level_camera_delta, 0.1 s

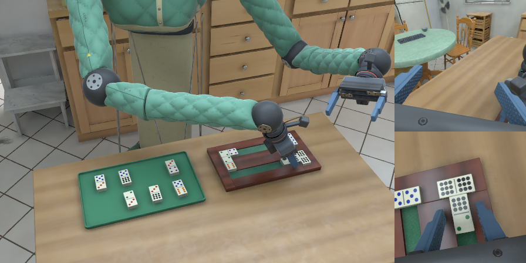R 291 913 939, 46 87 15, 30 0 -95, 47. L 416 708 898, -50 24 -83, -78 29 55, 110. Camera 1809, 0 65 76, 100 -1 0

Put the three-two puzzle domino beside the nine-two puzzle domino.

R479475496500501500500 L500500500500500500500
